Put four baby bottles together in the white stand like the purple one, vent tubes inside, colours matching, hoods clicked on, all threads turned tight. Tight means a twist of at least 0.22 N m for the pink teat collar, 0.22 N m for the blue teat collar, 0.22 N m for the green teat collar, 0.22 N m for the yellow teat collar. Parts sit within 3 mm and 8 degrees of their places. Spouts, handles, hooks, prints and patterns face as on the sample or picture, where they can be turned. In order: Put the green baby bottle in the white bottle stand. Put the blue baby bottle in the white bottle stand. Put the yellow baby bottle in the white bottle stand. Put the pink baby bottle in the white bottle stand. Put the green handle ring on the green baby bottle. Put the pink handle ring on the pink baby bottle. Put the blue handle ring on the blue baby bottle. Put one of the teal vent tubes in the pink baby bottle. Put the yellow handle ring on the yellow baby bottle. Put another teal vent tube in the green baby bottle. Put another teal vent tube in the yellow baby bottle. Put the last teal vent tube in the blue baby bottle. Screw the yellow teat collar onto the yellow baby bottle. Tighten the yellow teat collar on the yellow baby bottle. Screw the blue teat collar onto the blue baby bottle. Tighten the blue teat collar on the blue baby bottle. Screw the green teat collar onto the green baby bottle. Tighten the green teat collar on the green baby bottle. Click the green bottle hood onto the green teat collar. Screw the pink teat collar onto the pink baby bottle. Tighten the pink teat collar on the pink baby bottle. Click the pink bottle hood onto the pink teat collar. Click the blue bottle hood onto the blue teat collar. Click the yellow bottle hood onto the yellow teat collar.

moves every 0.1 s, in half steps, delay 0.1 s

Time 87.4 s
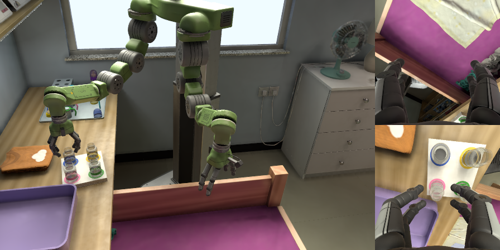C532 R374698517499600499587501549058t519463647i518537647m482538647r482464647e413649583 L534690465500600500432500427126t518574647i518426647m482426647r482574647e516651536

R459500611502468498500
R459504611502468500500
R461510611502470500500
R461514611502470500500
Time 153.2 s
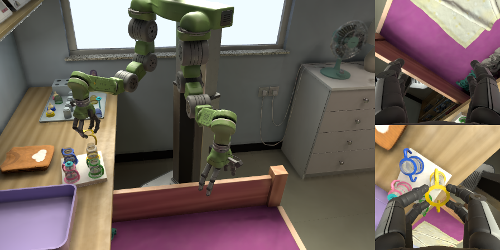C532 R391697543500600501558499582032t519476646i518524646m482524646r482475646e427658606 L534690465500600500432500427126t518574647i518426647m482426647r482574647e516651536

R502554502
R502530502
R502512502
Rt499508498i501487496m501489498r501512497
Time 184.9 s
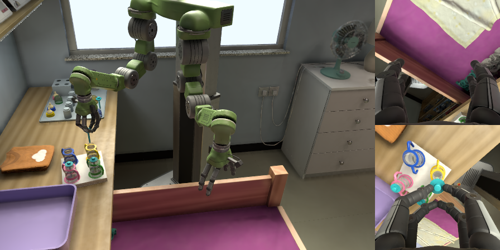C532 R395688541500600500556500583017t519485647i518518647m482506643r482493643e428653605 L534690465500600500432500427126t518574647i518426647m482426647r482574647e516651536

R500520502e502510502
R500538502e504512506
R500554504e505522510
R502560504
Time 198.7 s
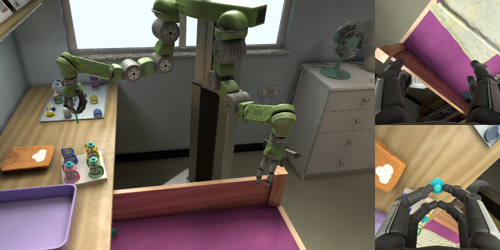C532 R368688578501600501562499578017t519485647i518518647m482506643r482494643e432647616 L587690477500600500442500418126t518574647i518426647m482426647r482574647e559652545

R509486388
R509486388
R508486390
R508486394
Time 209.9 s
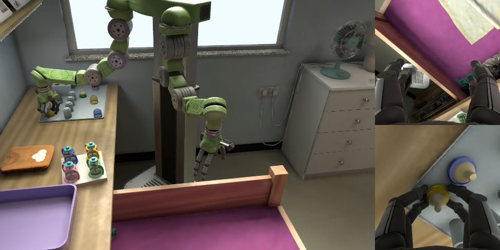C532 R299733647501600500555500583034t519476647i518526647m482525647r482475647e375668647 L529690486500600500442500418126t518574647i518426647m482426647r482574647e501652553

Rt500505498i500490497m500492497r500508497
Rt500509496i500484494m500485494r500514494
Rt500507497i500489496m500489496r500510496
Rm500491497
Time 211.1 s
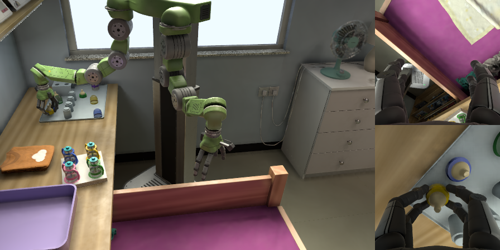C532 R299729647500600500555500583032t519477646i518524646m482523646r482476646e376667647 L529690486500600500442500418126t518574647i518426647m482426647r482574647e501652553

R500486500
hold
R502498502
hold
hold
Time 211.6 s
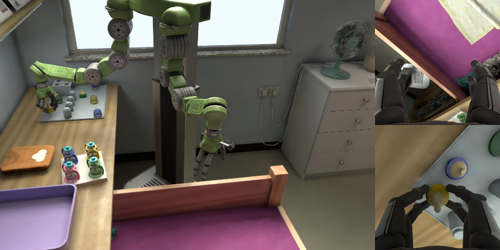C532 R299726647500600500555500583032t519477646i518524646m482523646r482476646e375666647 L529690486500600500442500418126t518574647i518426647m482426647r482574647e501652553

R502490500
R502478500
R504460496500496500500
R509448487500492500500
R523448466500482500500
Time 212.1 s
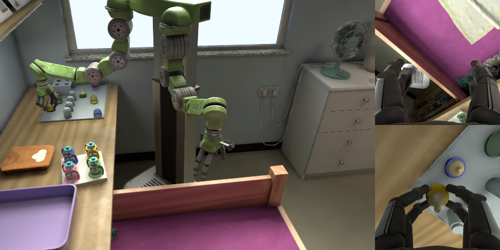C532 R299722647500600500554500584032t519477646i518524646m482523646r482476646e376665647 L529690486500600500442500418126t518574647i518426647m482426647r482574647e501652553

R538460443500470500500t499509498i500487497m500489497r500512497
R546474429500464500500t499510497i500486496m500487496r500514496
R548482425500462500500t500511497i500485496m500486496r500515496
R548486425500460498500i500485495
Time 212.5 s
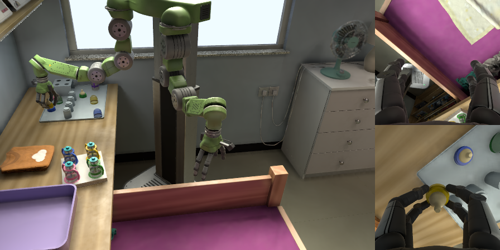C532 R306713636500600500537500593031t518477646i518524646m482523646r482477646e382664644 L529690486500600500442500418126t518574647i518426647m482426647r482574647e501652553

R550488426498460498500
R550488426498460498500i500484495
R550488426498462500500
R552488428498462500500
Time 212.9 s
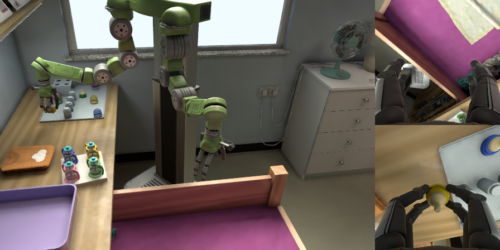C532 R316710620500600500509500600031t519477646i518524646m482523646r482477646e389664640 L529690486500600500442500418126t518574647i518426647m482426647r482574647e501652553

R553488430500460498500
R553486430500460498500
R555486430498462500500t499506498i500490497m500492498r500509497
R557488432498462500500t499508498i500488497m501490497r501511497
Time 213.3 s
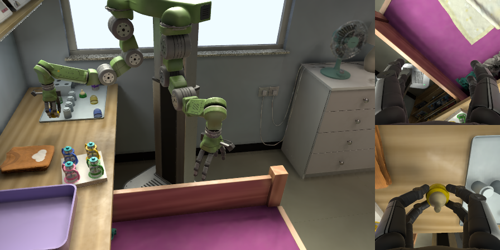C532 R326708606500600500483500599031t519477646i518524646m482523646r482477646e395663637 L529690486500600500442500418126t518574647i518426647m482426647r482574647e501652553

R561488436498460498500t499507498i501489497m501491497r501510497
R563486437498460498500t500509497i501487496m501489496r501512496
R563486439498460500500t500510497i501485496m501487496r501513496
R565488439500460500500i501484495m501486496r501514496
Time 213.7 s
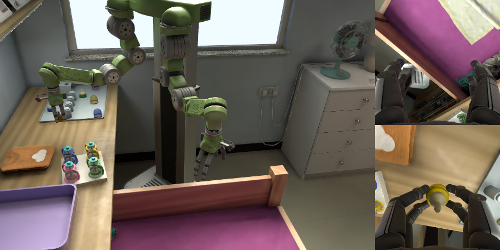C532 R339705591500600500455500589032t519477646i518524646m482523646r482477646e400662635 L529690486500600500442500418126t518574647i518426647m482426647r482574647e501652553

R565488441500462498500e517482489 Le500502500
R565486441498462498500t499507498i501490497m501492498r501509498
R567486443498462498500t499508497i501488496m501490497r501511497
R569488443498460500500t499507498i501490497m501492498r501509497
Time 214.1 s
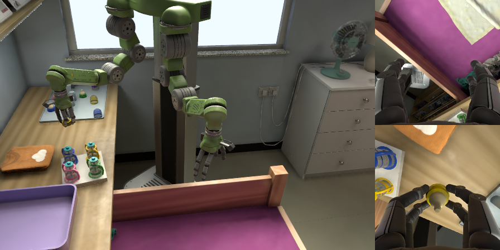C532 R355702576500600500429500570031t519477646i518524646m482523646r482477646e404659632 L529690486500600500442500418126t518574647i518426647m482426647r482574647e501652553

R567486443498460500500t500508497i501488496m501490497r501511496
R567486443498460498500t500510497i501486496m501488496r501513496
R567486443500462498500t500508498i501488497m501489497r501511497
R567488441500462500500t500509497i501486496m501488496r501512496
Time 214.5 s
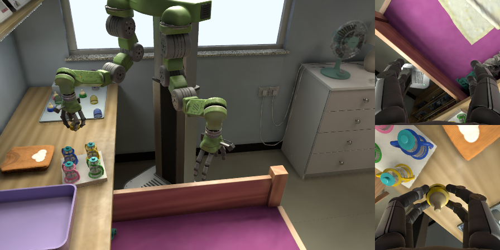C532 R369700564500600500411500546031t519477646i518524646m482523646r482477646e406657628 L529690486500600500442500418126t518574647i518426647m482426647r482574647e501652553

R567488443498462500500t500508497i501488496m501490497r501511497
R564492445498462498500t500509497i501486496m501488496r501512496
R560500448498464498500t499510497i501484495m501486496r501514496
R549516460498470500500t499509497i501486496m501488496r501513496
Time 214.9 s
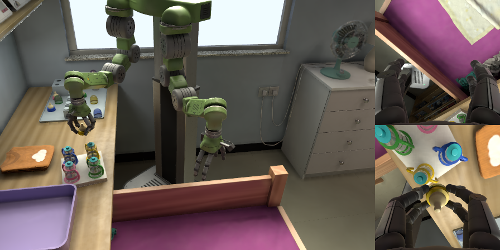C532 R384698551500600500402500519031t519477646i518524646m482523646r482477646e408654621 L529690486500600500442500418126t518574647i518426647m482426647r482574647e501652553

R536530473498480500500t499510497i501485495m501487496r501514496
R519530485498490498500
R506522496498496498500
R500512500498498500500t500509498i501487497m501489497r501511497
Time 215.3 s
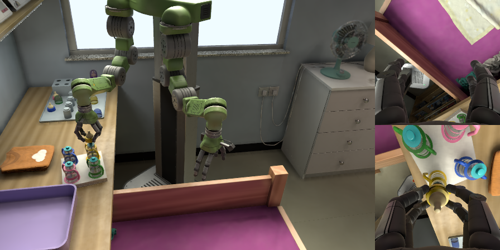C532 R392702544500600500400500504031t518477646i518524646m482523646r482477646e410656617 L529690486500600500442500418126t518574647i518426647m482426647r482574647e501652553

R500504504t500507498i501490497m501492498r501509498
hold
hold
hold
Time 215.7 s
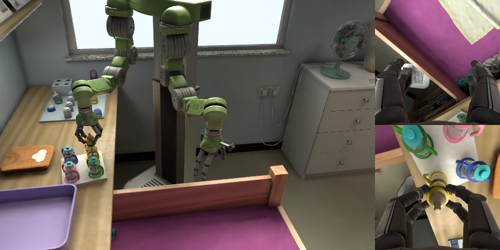C532 R392705544500600500400500502032t519477646i518524646m482523646r482476646e410657618 L529690486500600500442500418126t518574647i518426647m482426647r482574647e501652553

hold
hold
R498498504
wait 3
R500506506488500503500
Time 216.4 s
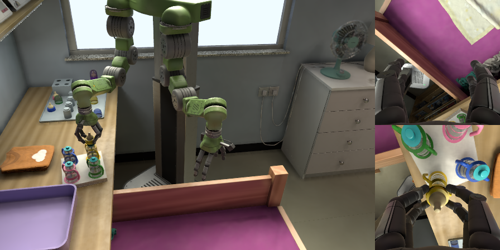C532 R392704544500600500400500502032t519477646i518524646m482523646r482476646e410657618 L529690486500600500442500418126t518574647i518426647m482426647r482574647e501652553

R499514508475500506500
R501516514469500508500i501489497m501491497r501510497
R503512512469500510500
R503508508479500506500
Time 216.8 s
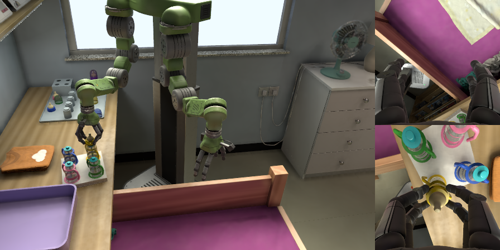C532 R392707544497599485400497502032t519477646i518524646m482523646r482476646e412663627 L529690485500600500442500418126t518574647i518426647m482426647r482574647e501652553

R502504502492500501500
R498502496500500498500
R495502492506500498500
R497502492518500495500
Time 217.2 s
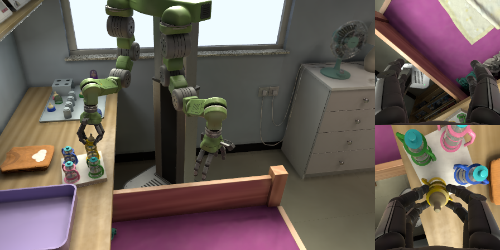C532 R392708544494597477400495503032t519477646i518524646m482523646r482477646e413666632 L529690486500600500442500418126t518574647i518426647m482426647r482574647e501652553

R498502496529500492500
R498504500529500492500
R500508502523500494500
R502506502514500497500
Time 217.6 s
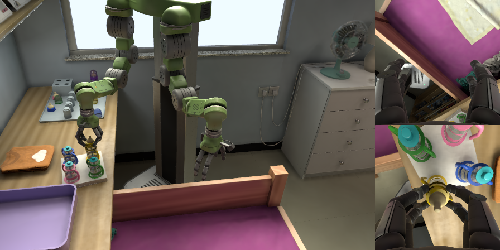C532 R391709543499600494400499502032t519477646i518524646m482523646r482477646e410661621 L529690486500600500442500418126t518574647i518426647m482426647r482574647e501652553

hold
R500498504
hold
hold
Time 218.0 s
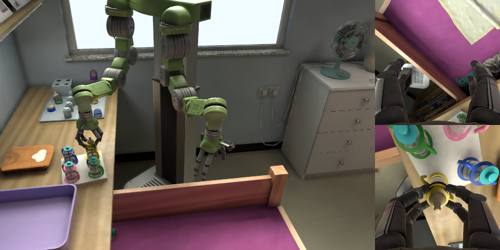C532 R392710544500600500400500502032t519477646i518524646m482523646r482477646e410659618 L529690486500600500442500418126t518574647i518426647m482426647r482574647e501652553

R500502502
R500504502
R500508504i501490497m501492498r501509497
R500510504498504500500
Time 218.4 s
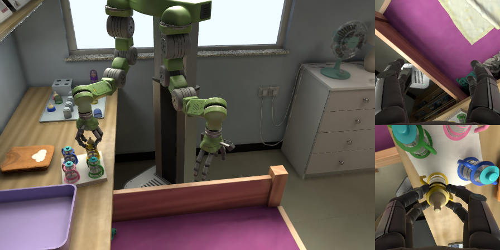C532 R392711544500600500400500502032t519477646i518524646m482523646r482477646e410659618 L529690486500600500442500418126t518574647i518426647m482426647r482574647e501652553

R502510506500516500500t499508498i501489497m501491498r501510498
R502510504500536500500t500509497i501487496m501489497r501511497
R500510504500566498500t500510497i501485496m501487497r501513497
R500510504500592498500i501484495m501486496r501513496
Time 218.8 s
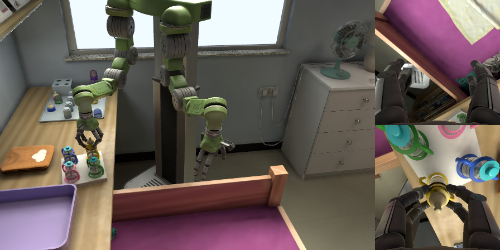C532 R392711544499600499401500515031t518477646i518525646m482523646r482477646e410660618 L529690486500600500442500418126t518574647i518426647m482426647r482574647e501652553

R500510504502606500500i501484495m501486496r501513496
R502508504502610500500i501484495m501486496r501513496
R502508504500614500500m501487496r501513496
R502510504500614498500
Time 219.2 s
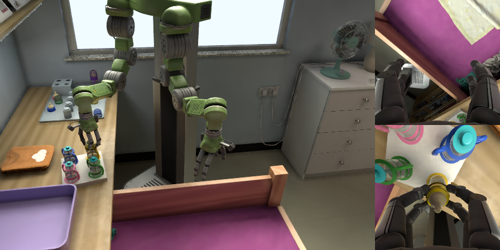C532 R391711544500600500436500577031t519478646i518524646m482523646r482477646e410663617 L529690486500600500442500418126t518574647i518426647m482426647r482574647e501652553

R500508506500614498500
R500508506500614500500
R502508504500612500500
R502508504500612498500
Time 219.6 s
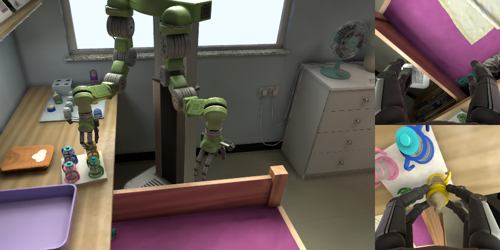C532 R391711544500600499513501599031t519477646i518524645m482523645r482477646e410666617 L529690486500600500442500418126t518574647i518426647m482426647r482574647e501652553

R502508506500614498500
R500508506502614498500
R502508504502614498500
R502508504500614498500
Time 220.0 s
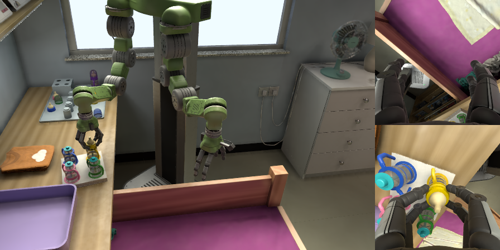C532 R391711544500600499575501566031t519477646i518524645m482522645r482477646e409669616 L529690486500600500442500418126t518574647i518426647m482426647r482574647e501652553

R502508506500614500500
R502508506500614500500
R502508504500612498500
R502508504500612498500
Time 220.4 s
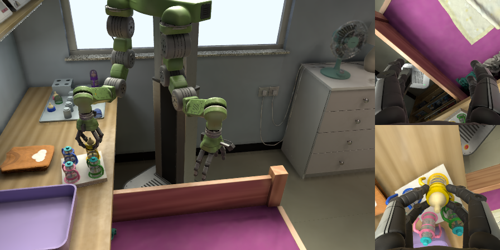C532 R391712544499600499598501479031t519477646i518524645m482522645r482477646e409672616 L529690486500600500442500418126t518574647i518426647m482426647r482574647e501652553

R502508506500614498500
R502508506500614498500i501485496m501487497r501513497
R502508504500614498500t499511496i501485496m501487497r501513496
R502508504500614498500
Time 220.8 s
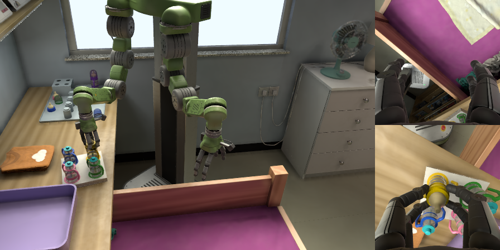C532 R391712544499600499551500414031t519477646i518524645m482522645r482477646e409674615 L529690486500600500442500418126t518574647i518426647m482426647r482574647e501652553

R502508504500612498500
R502508504500612498500
R502508504500610500500i501485496m501487497r501513497
R502508504500604500500i501485496m501487496r501513497
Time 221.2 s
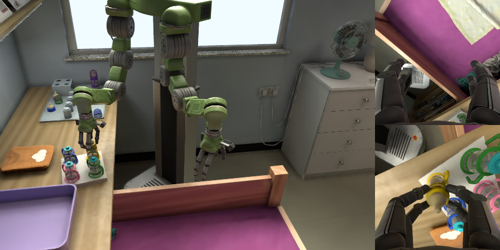C532 R391712544500600499472499404031t519478646i518524646m482523646r482477645e409676614 L529690486500600500442500418126t518574647i518426647m482426647r482574647e501652553

R502508504500580498500
R502506504500554498500i501484496m501486496r501513497
R500502504500528500500i501484496m501487497r501513497
R500498502500510500500i501484496m501487497r501513497
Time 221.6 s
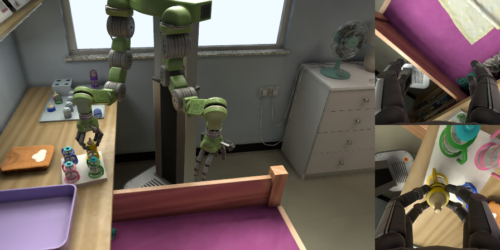C532 R391712544500600499423500436031t519478645i518524646m482523646r482477646e409677614 L529690486500600500442500418126t518574647i518426647m482426647r482574647e501652553

R502498502i501484495m501487496r501513496
Ri501484495m501486496r501513496
hold
hold
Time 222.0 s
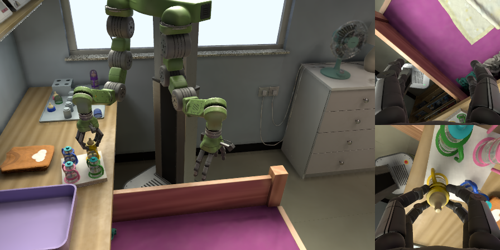C532 R392712543500600500421500439031t519478646i518524646m482523646r482477646e409676614 L529690485500600500442500418126t518574647i518426647m482426647r482574647e501652553

R500498502t500505498i501492498m501493498r501507498
R500496502t500501500i500499500m500499500r500501500
Rt500499500i500501500m500501500r500499500
R500496504500496500500t500499500i500502500m500502500r500499500
R500496504500470500500t500498500i500502500m500502500r500498500
